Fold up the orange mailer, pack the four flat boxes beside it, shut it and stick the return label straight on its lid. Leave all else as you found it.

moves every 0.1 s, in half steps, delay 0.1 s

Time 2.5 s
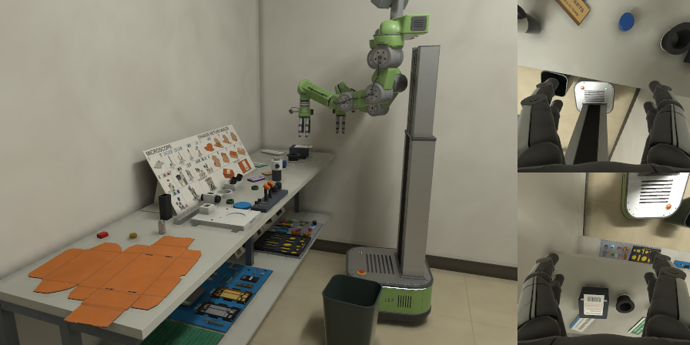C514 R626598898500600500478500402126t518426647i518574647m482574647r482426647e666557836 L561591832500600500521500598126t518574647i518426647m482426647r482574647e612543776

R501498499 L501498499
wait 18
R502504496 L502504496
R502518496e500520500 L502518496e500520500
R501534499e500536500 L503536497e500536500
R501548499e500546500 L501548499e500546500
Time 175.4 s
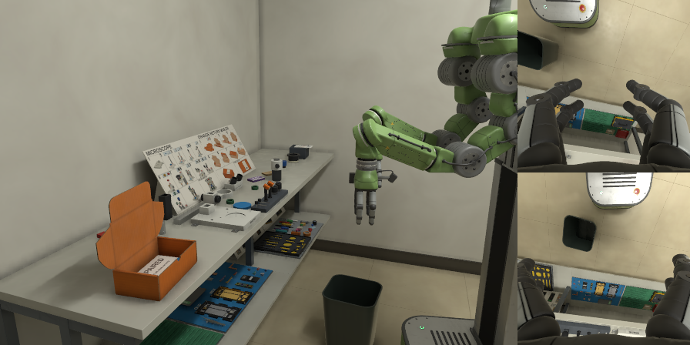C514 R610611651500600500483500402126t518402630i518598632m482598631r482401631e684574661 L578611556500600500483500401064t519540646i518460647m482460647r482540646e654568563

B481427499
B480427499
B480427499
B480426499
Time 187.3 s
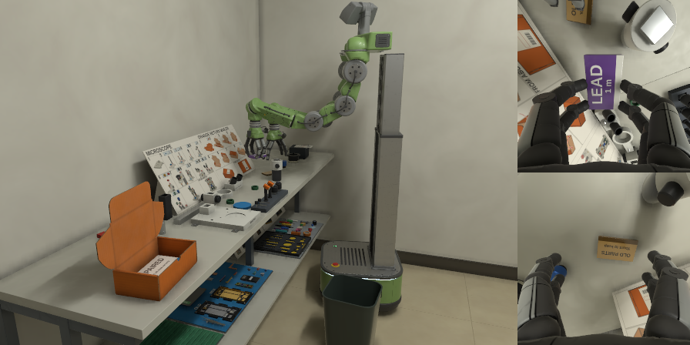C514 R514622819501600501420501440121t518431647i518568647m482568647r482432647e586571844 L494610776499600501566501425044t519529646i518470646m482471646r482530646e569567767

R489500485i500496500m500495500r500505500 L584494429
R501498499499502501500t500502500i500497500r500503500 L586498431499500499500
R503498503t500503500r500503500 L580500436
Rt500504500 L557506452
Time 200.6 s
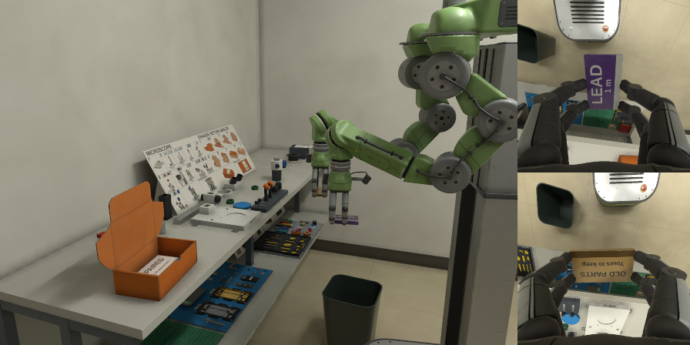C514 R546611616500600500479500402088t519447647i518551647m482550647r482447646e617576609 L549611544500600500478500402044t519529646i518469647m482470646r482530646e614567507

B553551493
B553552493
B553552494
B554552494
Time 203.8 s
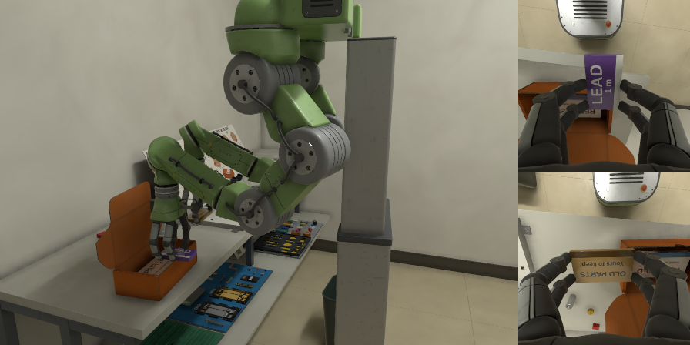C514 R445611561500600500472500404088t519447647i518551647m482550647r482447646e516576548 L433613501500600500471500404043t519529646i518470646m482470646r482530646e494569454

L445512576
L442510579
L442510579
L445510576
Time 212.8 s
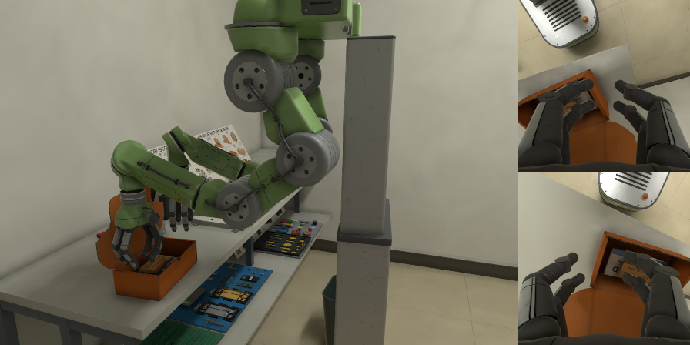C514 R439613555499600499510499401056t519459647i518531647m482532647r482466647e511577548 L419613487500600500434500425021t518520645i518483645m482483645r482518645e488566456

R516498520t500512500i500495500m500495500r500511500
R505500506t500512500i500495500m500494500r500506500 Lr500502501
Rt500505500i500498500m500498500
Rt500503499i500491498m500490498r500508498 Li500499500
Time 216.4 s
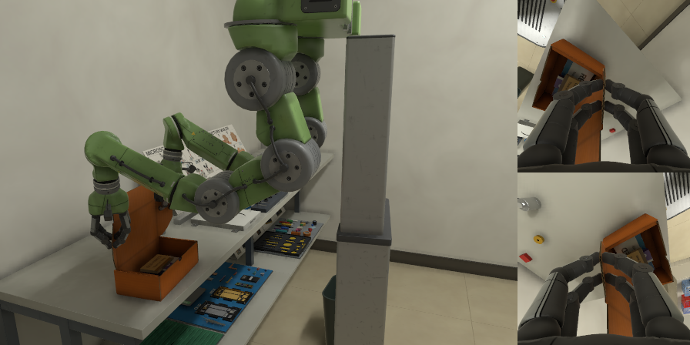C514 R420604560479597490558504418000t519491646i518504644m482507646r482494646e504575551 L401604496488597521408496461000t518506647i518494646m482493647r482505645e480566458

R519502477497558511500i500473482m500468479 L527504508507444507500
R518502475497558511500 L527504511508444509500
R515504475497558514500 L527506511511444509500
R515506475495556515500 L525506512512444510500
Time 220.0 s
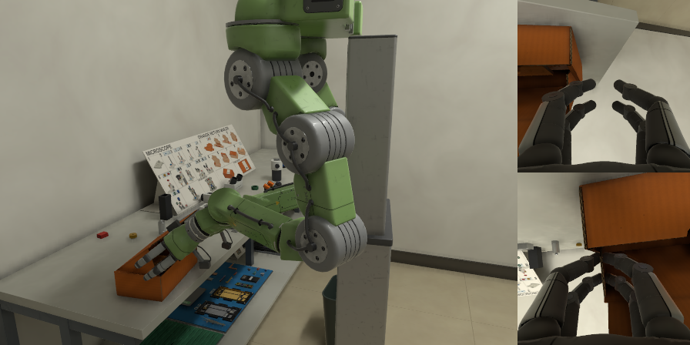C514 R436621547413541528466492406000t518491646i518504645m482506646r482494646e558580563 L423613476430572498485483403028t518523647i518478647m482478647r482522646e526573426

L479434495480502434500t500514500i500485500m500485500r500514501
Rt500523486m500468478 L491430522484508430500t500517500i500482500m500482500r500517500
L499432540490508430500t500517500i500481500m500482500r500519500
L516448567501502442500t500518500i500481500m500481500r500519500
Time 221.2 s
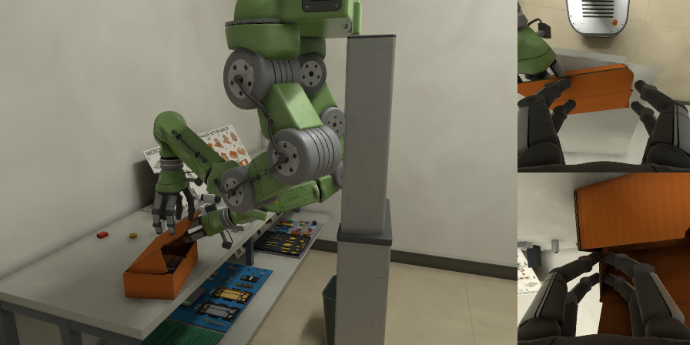C514 R437621547413541528468496405002t519488646i518506645m482507645r482489647e558580563 L440599515501600499471499404091t518553647i518446646m482447647r482553646e489560461

R529478490499498493500t500496499i500507500m500507500r500496499 L511504512i500499500
R539476486496500490500t500490500i500512501m500511501r500491499
R540478490496500487500t500489500i500511501m500511501r500491498 Li500500501
R539484530503508480500t500495501i500508501m500509501r500494499
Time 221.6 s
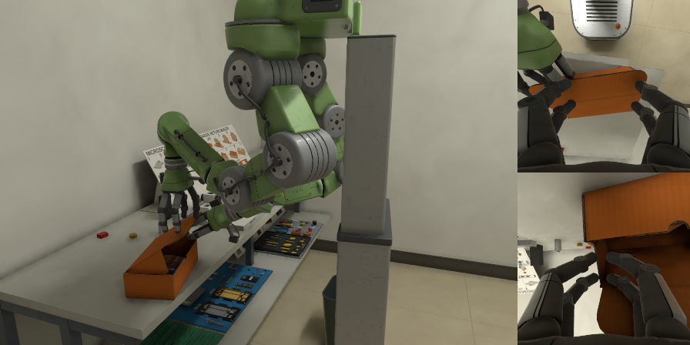C514 R444617545416547526468496405020t519479646i518516646m482516646r482481646e561577569 L441599516501600499471500404091t518553647i518445646m482447647r482553646e489560461

R534488575514518471500t500501501m500507501r500498501 Li500501500
R518490598516522458500 Li500502500
R494492596509520448500 L503504497i500503500
R459490574498510442500m500501500r500501500 L517526492
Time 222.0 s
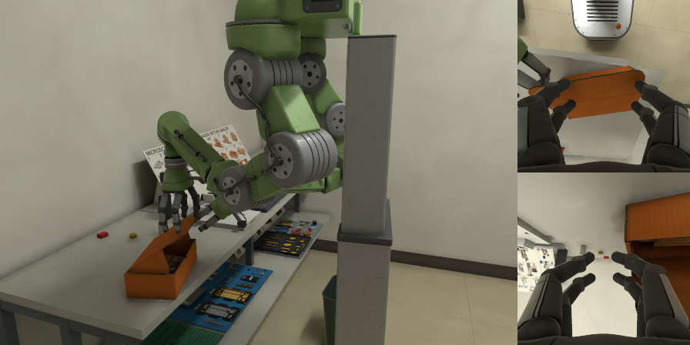C514 R448616564436565541458515411023t519480647i518519646m482522647r482479647e563578556 L441599516502600499471500404091t518553647i518445646m482447647r482553646e489560461

R432490550487500436500t500497500i500503501m500502500r500499500 L533552488
R413490532481494436500t500492500i500509501m500506500r500493500 L537570487
R404490524478492436500t500487500i500514500m500511500r500487500 L534578487501500504500t500501499
R396496515471496445500t500484500i500517500m500515500r500483500 L527582491503500509500
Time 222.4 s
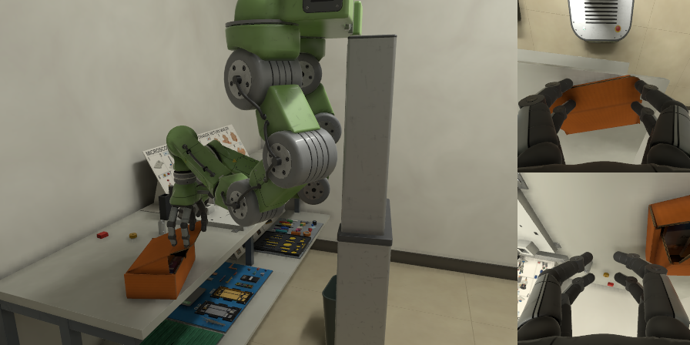C514 R430615572476593527471520407043t519470647i518529647m482530647r482471647e522585547 L449615513499600499471499404090t518553647i518447646m482446647r482553646e494569456

R389504505463500455500t500484500i500516500m500515500r500484500e378480516 L520580492505500511500e531522460
R390512499459502462500i500511500 L513574496505500514500
R393516494459502462500t500495500 L509568497505500517500
R406522473464502471500 L500554500505500517500
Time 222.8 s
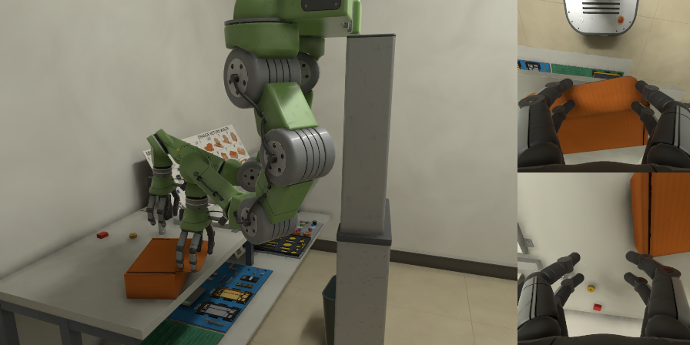C514 R408618571504600499472500404068t519457647i518542647m482542647r482458647e483572555 L450627513486599502471498404090t518553646i518447646m482447647r482556643e500573448

R427538448472502479500 L494558497507502513500t500500501r500497503
R450548423483502488500m500501500 L489562494508502509500r500495505
R472554406 L482566492510502505500r500492506
R492552406 L489568488510502496500r500487508
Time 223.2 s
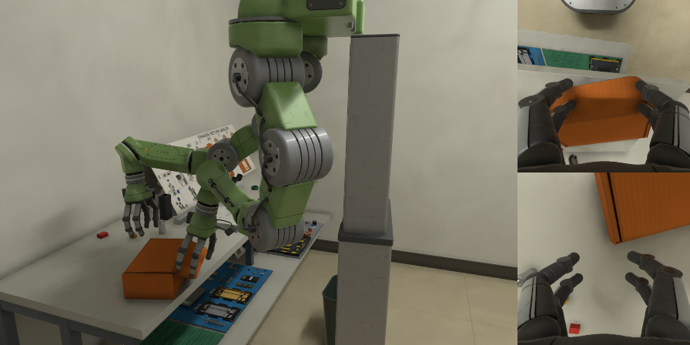C514 R400627555512599489471493405069t519457647i518542647m482542647r482458647e468563554 L449634513472596502472494404090t518553647i518447646m482447647r482561644e501576445

R504540419 L489560491512504492500r500484508
R509522448 L492528500511504498500r500487504
R515512472t500501500i500499500 L499520501r500486503
R519510485t500508500i500495500m500494499r500506499 L499516501507504499500r500483503
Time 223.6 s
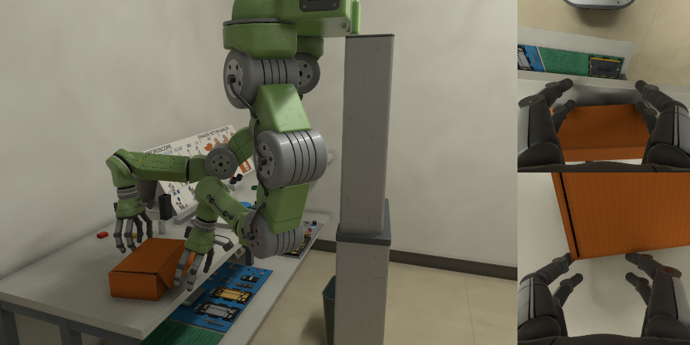C514 R399630547511599489471493405073t519450646i518539646m482542647r482458647e469566550 L448641513473596505472497404090t518554647i518447646m482447647r482555648e502578443

R519512488t500513500i500489499m500488499r500512499 L494508503r500483502
R514510492t500516499i500483497m500483497r500517497 L493490504504504502500r500488500
R516510493t500513500i500487499m500491499r500509499 L490476504504504507500r500492499
Rt500509500i500493499m500500501r500499500 L489464505r500494499
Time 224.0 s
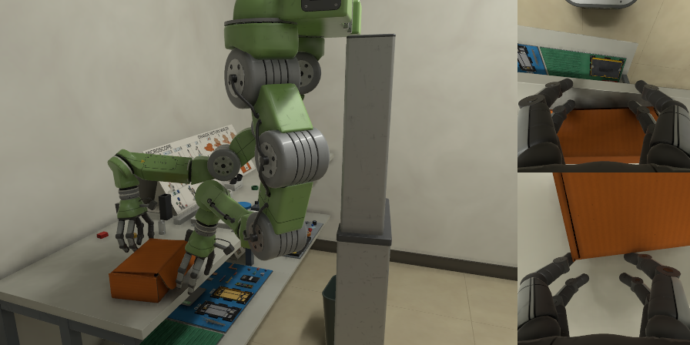C514 R400630546511599489470493405064t518454646i518534646m482528645r482472645e471567549 L447640513471596507472499404090t518554647i518447646m482447647r482547649e503578441

Rt500506500i500499500m500507501r500493501 L490456507r500496499
R511508495t500504500i500500501m500508501r500492501 L488452508500502500500r500498499
Rt500503500i500501500m500507500r500493500 L487452507500502497500r500499499
Rt500502500i500502500m500505500r500495500 L487456507499502496500r500499499
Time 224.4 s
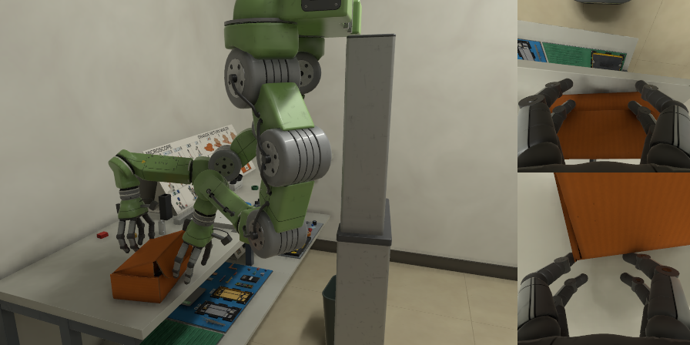C514 R400630546511599489471493405066t518454646i518536646m482536646r482464646e471567549 L445631514472596508472500404090t518554647i518447646m482447647r482549647e503576443

Ri500502500m500504500r500496500 L484464507497502494500r500499499
Rt500502500i500503500m500503500 L478474509496502493500r500499499
Ri500503501r500497501 L474484510496502490500r500499500
Rt500501500m500502500 L467490512497502491500r500499500
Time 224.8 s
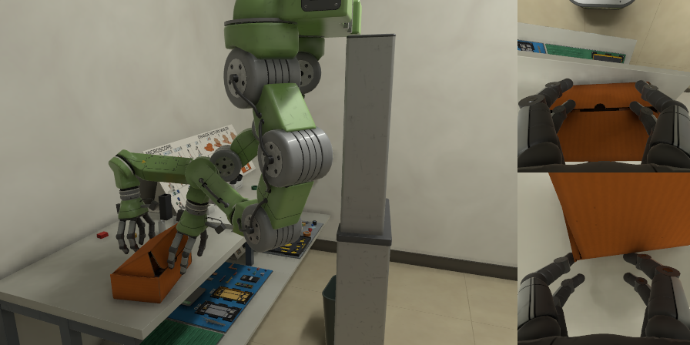C514 R400630546511599489471493405067t518453646i518536646m482540646r482460646e471567549 L442626515478597506472500404090t518553647i518447646m482447647r482552646e500575449

L464494512499502496500r500499500
L474496508
L487496504500502500500
Rm500501500 Lr500497501
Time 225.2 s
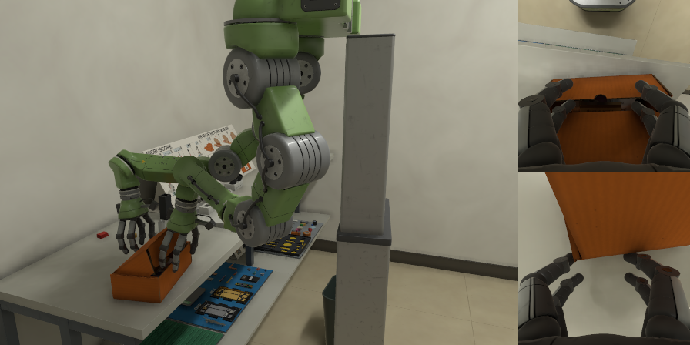C514 R400630546511599489471493405068t518453646i518537646m482541646r482459647e471567549 L437626516480598506471500404090t518553647i518447646m482447647r482553646e497575453

Ri500503500
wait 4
Lm500501500
Rr500499500
R500502497501492499500 L494494500499494499500
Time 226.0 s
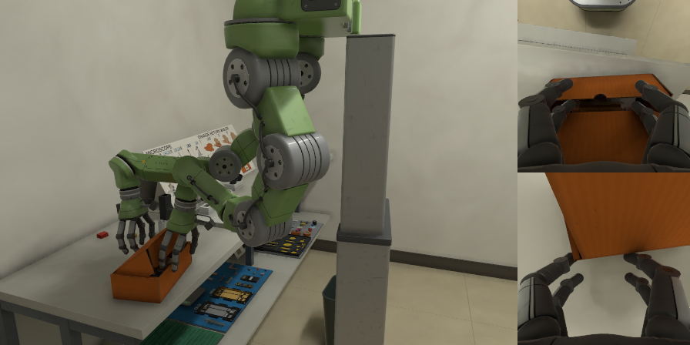C514 R400630546511599489471493405068t518453646i518537646m482541646r482458647e471567549 L437626516480598506472500404090t518553647i518447646m482447647r482553646e497575453

R490496498501484499500 L492492497499486499500
R485490484500484500500 L490492493499486496500
R489484461t500503500i500503500r500501499 L493494487499494496500
R506474459506498503500 L496496490499500496500
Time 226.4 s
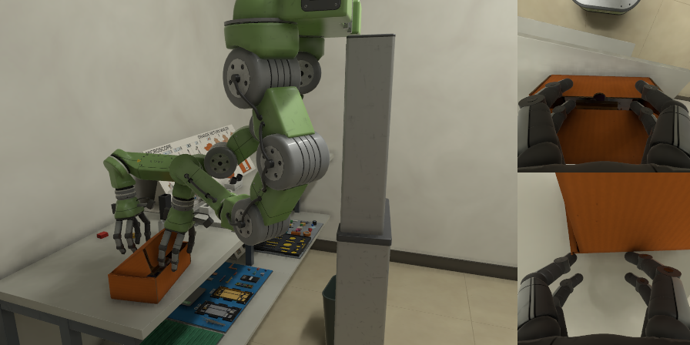C514 R398628542512599490479493402068t518454646i518538646m482541646r482458647e467564547 L435625515482598504479500402090t518553647i518447646m482447647r482551647e496575454

R525464474515500508500r500501500 L499498493499500496500r500501500
R547458483515500513500 L501496499499500496500m500501500r500502500
R560454488509500516500t500501500i500503500m500501500r500498500 L504496499499500496500
R567454489505500514500i500504500r500498500 L506498500499498496500
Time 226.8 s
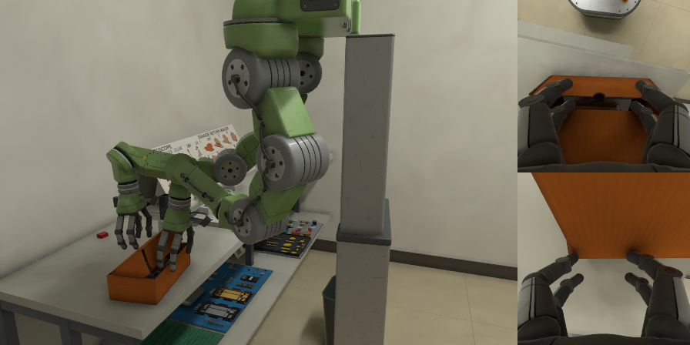C514 R405620538503600499479500402068t518456646i518541646m482541646r482459647e479571544 L436625514486599503478500402090t518553647i518447646m482447647r482552647e495574455

R567458489504500513500i500504501 L504498502499498496500
R555474492503500509500 L503498500499500496500
R537490493 L501498499499500496500
R526502495
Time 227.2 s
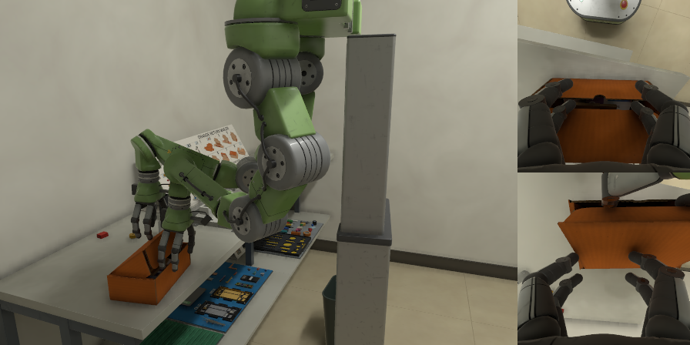C514 R415613536495600501479499402072t518457646i518544647m482542646r482457646e491575543 L437625514490599502479499402090t518554647i518447646m482447647r482552647e494574456

R520508495 L500496500
R520514498 L503494500
R521516496i500499500 L507496499501500504500r500501499
R524520497 L513496499501500507500
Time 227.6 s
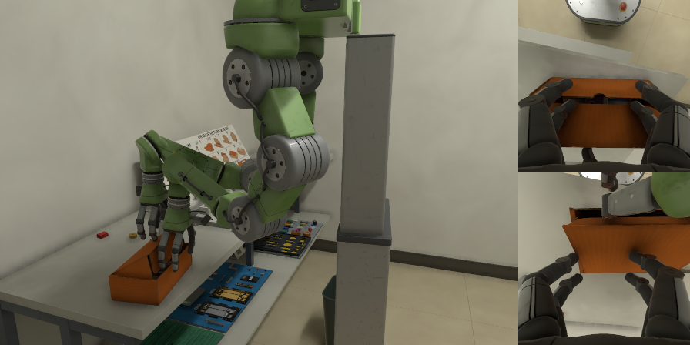C514 R418614535496600500479500402072t518457646i518544647m482542646r482457646e494577543 L437625514489599502479499402090t518554647i518447646m482447647r482553647e494574455

R526524498 L517496498503500509500
R526526498 L524486488503498506500r500501500
R524526497 L530472477
R521526496i500498500 L530462461500500497500
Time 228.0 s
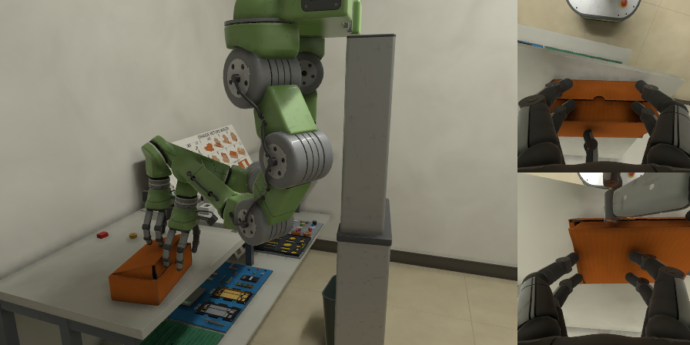C514 R423619535496600500479500402071t518457646i518544646m482542646r482457646e499579543 L442622511485599503479500402090t518553647i518447646m482447647r482554646e499574450

R519526496 L522454447497500491500r500499500
R514524498i500498501 L506454434496500487500
R510520499 L491458426496500484500
R503514500 L481466422496500484500
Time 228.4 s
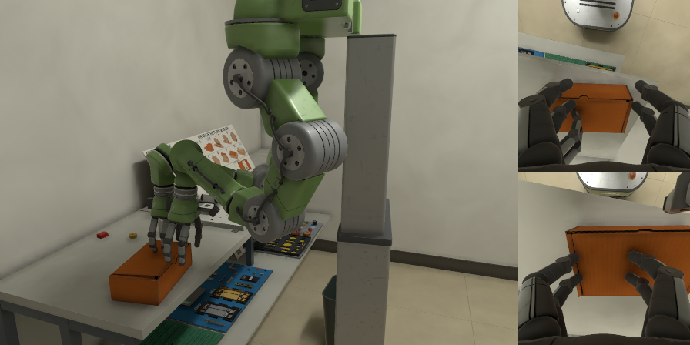C514 R426624534496600501479500402070t518457646i518543647m482542646r482457646e502581543 L443613498493600502479500402090t518553647i518447646m482447647r482553646e503569447

R503512500e501504499 L474472423495500486500e505462509
R501508501 L481480444496500490500
L492492474
Rt500501501
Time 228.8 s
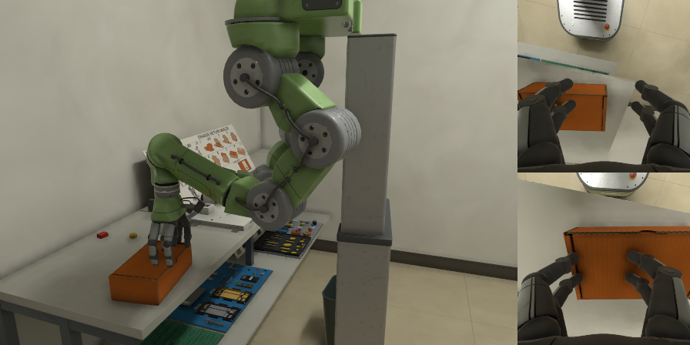C514 R426625534497600501479500402070t518457646i518542647m482542646r482457646e502581543 L440608487500600500479500402090t518553647i518447646m482447647r482553646e504563448

hold
hold
Ri500500499
hold
L498500504
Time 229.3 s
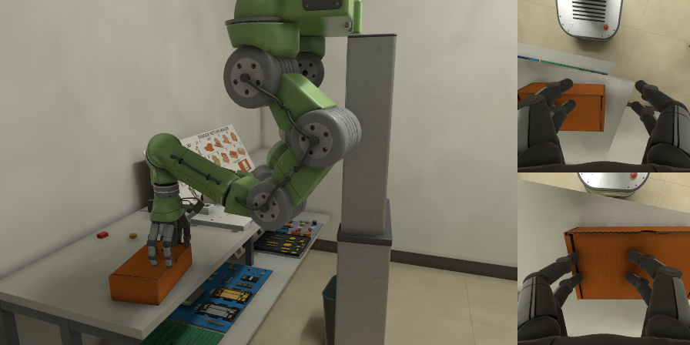C514 R426625534497600501479501402069t519457647i518542647m482542646r482457646e501581543 L439609486500600500479500402090t518553647i518447646m482447647r482553646e504563448

hold
hold
hold
R501484501 L475502491500502500500
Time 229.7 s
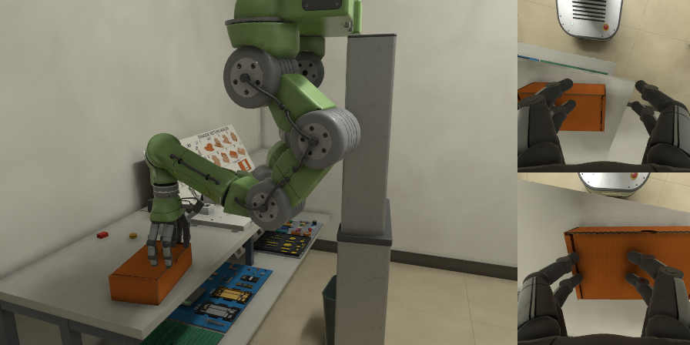C514 R425625534497600502479501402069t519457647i518542646m482542646r482457646e501581543 L439609487500600500479500402090t518553647i518447646m482447647r482553646e503563448

R500462500 L445506483500506500500
R497448500 L426508476500510500500
R500450500500496503500t500503499i500497500m500497500r500503500 L424508475500510500500
R512464510512472510500t500508499i500491500m500491500r500509500 L450504481
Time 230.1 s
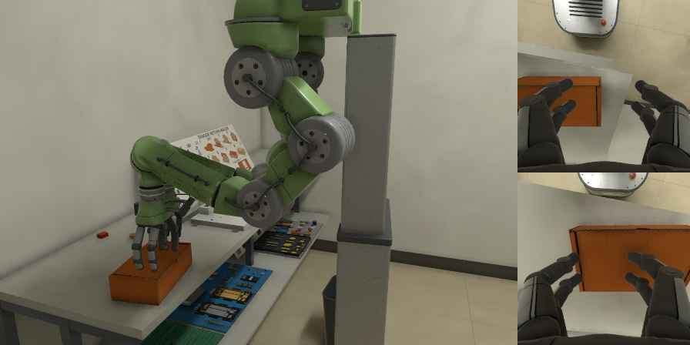C514 R425616534496600501480500402068t519458647i518542646m482542646r482458646e500579543 L425611483501600500473500404090t518553647i518447646m482447647r482553646e494564453

R526478519526446516500t500512500i500488500m500488500r500512500
R533484524533434521500t500512500i500488500m500488500r500512500
R535486525533430521500t500511500i500488500m500489500r500512500
R532488525533430521500t500503499i500495499m500495499r500505499
